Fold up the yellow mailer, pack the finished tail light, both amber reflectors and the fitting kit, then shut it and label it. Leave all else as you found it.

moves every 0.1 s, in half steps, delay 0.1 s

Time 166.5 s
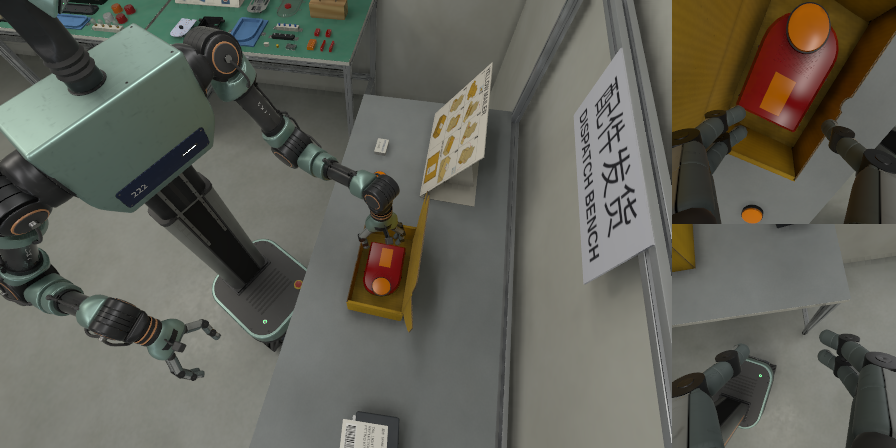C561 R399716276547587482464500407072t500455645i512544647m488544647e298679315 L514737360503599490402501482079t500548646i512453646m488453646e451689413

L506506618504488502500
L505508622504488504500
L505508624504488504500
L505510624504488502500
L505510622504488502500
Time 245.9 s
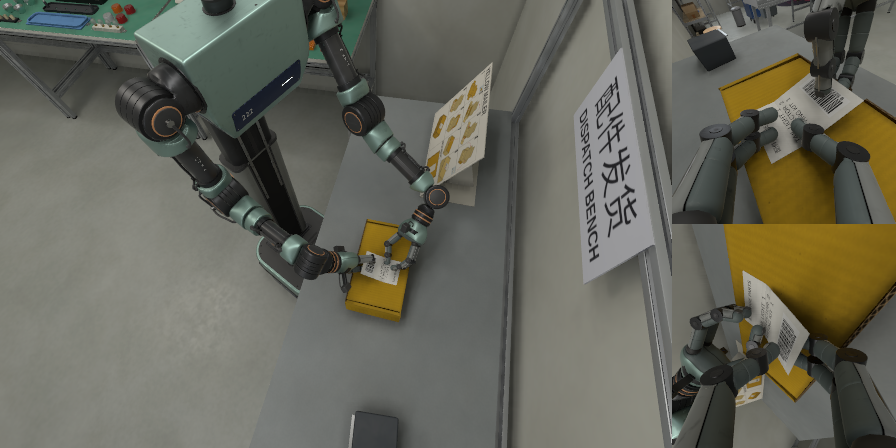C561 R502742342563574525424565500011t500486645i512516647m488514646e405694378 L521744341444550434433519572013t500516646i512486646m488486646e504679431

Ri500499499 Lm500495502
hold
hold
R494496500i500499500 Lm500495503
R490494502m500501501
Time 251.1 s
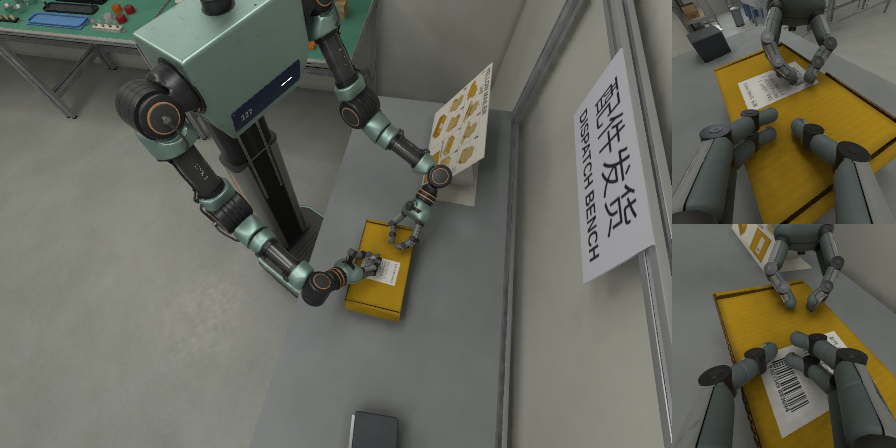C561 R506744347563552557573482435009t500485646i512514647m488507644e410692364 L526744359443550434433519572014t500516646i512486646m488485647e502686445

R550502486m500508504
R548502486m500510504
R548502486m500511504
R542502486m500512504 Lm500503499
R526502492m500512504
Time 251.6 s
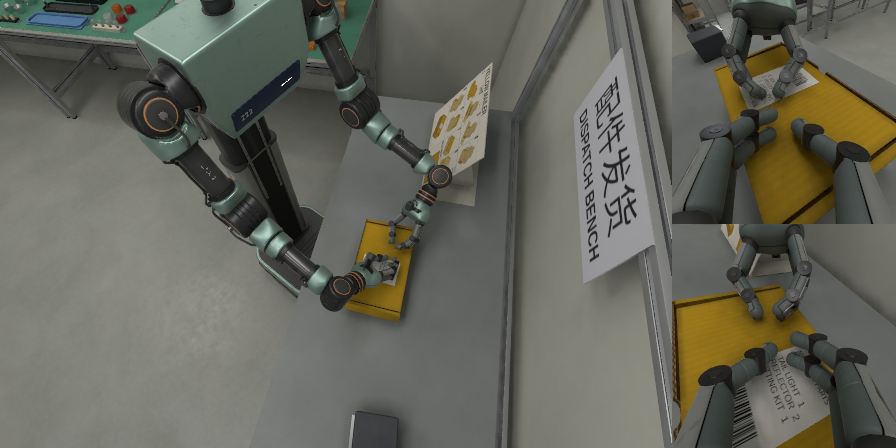C561 R519744343563552557574482435010t500485646i512514647m488510645e422688358 L526744359443550434433519572014t500516646i512486646m488485647e502686445

Rm500511504
Rm500509503
hold
R498500500500502502500t500496500i500504500m500511502 L498502504t500504500i500495500m500499500
R488478496500506504500t500487500i500512500m500520501 L496480510504496500500t500512500i500487500m500489500
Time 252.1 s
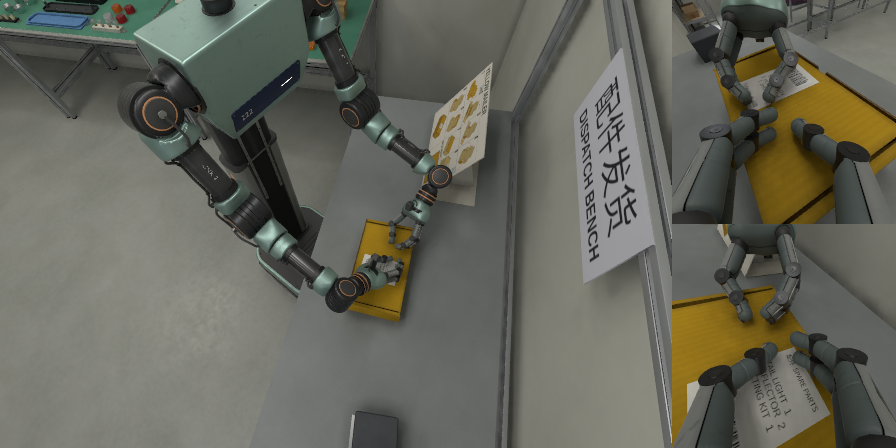C561 R521743342563553557573482435014t500485646i512514647m488517647e426687356 L526744359443550434433519572014t500516646i512486646m488485646e502686445

R474454492500512506500t500480500i500520500m500526499 L492458516506490500500t500520499i500479500m500478499
R454440490502524510500t500477500i500523500 L490444530510478502500t500522500i500477500m500475500
R438442492502534514500m500509498 L490446542514468502500m500482500
R428446490502542518500 L494450550516460504500i500491500m500491500
R416454486502548522500m500499500 L500456562518454504500
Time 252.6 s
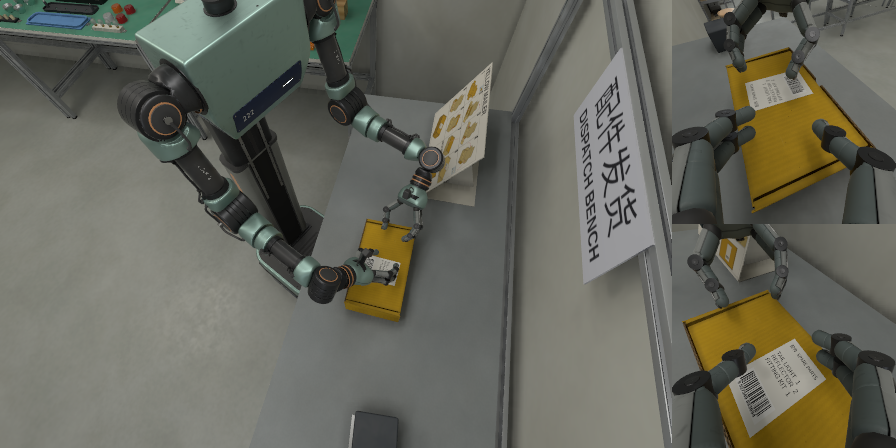C561 R512733339568558544561489422063t500460646i512538647m488542647e413692364 L525734365455556430421512561062t500540646i512461647m488460647e492692455

R398460480504556526500m500499500 L508462578522446504500
R388466480504560526500 L510468586524444504500
R380466481504564528500 L510470592524440504500
R380468481502564528500 L510470592524440504500
R380468477502566528500 L510470594524438506500
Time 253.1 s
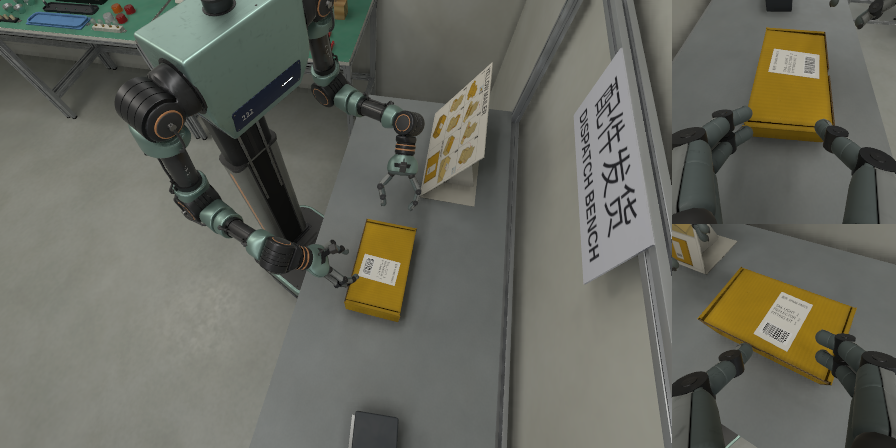C561 R485724333567574511516500401066t500458646i512540647m488541647e386694374 L527725386488569429402501518065t500541646i512459647m488459646e478694479

R382470476502566528500 L512472592524438506500
R388472476504562528500 L514474588526440504500
R402476478502544520500 L514474588526440504500
R424482482502524512500 L512476586524442504500
R452490490500510506500 L512478580518456504500
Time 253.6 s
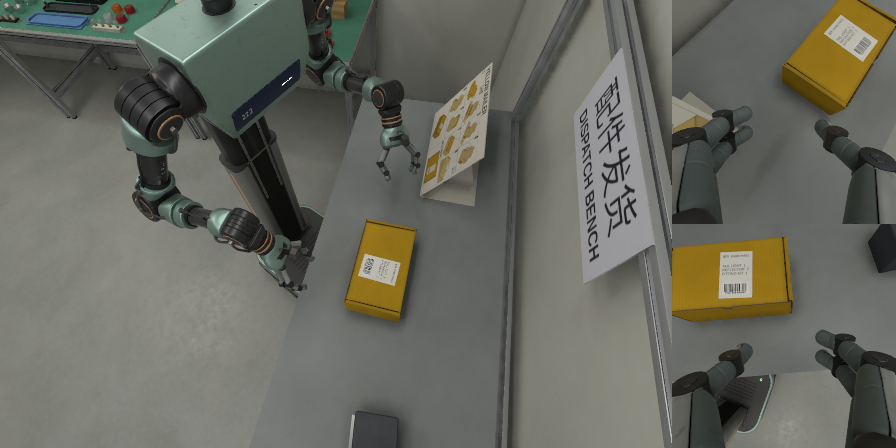C561 R457717327548586483468500405066t500458646i512540647m488541647e361686372 L532719410519583448406499465065t500541646i512459647m488459646e472688499

R482496496500504502500 L510482566510476502500
L510490544506490502500
L506498520
hold
hold
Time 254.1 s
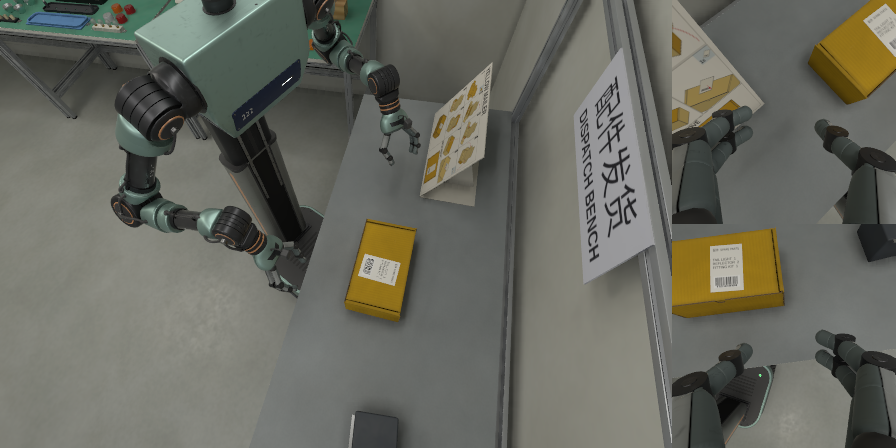C561 R453716327546587482465500406066t500458646i512540647m488541647e353680365 L534716422525587457413500450065t500541646i512459647m488459646e480680514

L496498498
hold
hold
R500498502
hold
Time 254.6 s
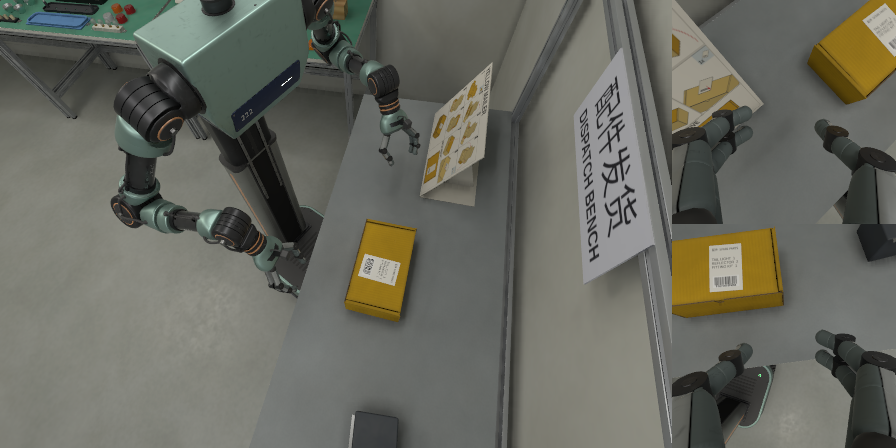C561 R453716326546587482465500406066t500458646i512540647m488541647e353680365 L533716421525587457413500450065t500541646i512459647m488459646e480680514

hold
hold
hold
hold
hold
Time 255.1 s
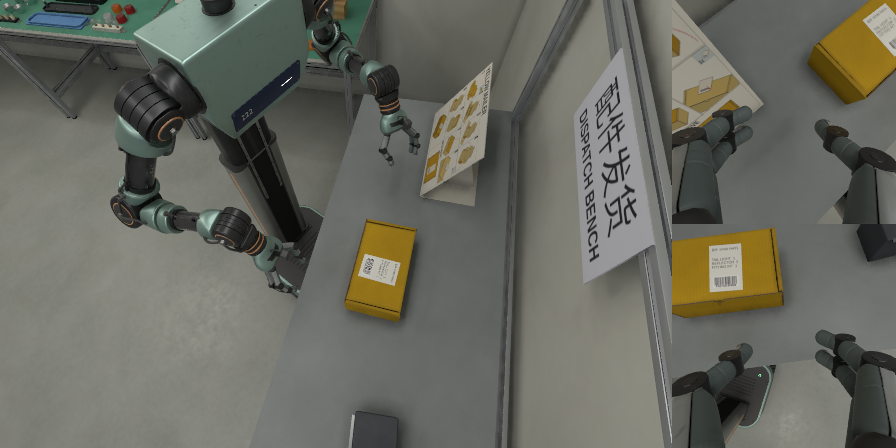C561 R453716326546587482465500406066t500458646i512540647m488541647e353680364 L533716421525587457413500450065t500541646i512459647m488459646e480680514

hold
hold
hold
hold
hold
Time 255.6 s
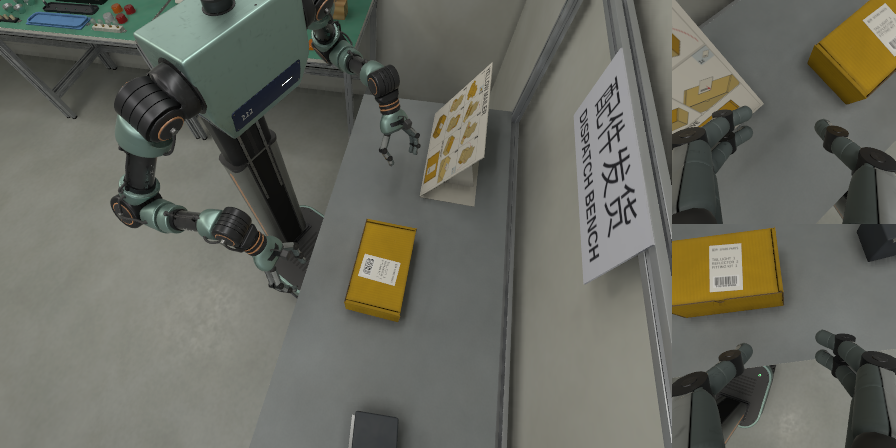C561 R453716326546587482465500406066t500458646i512540647m488541647e353680364 L534716421525587457413500450065t500541646i512459647m488459646e480680514

done
